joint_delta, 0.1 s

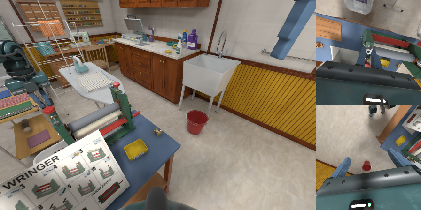R joints -8 136 44 100 143 -104 39, 325 -262 572, 0 0 -100, 0 100 0, 110. L joints 115 54 -123 62 -71 86 47, 532 475 310, 0 0 -100, 70 -72 0, 16. Torso joints 499. Base. Camera 116 -1 625, 79 -1 -62, -1 -100 0

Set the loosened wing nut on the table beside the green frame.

R500500500500500500500500 L504514502474495514463494 B500500500
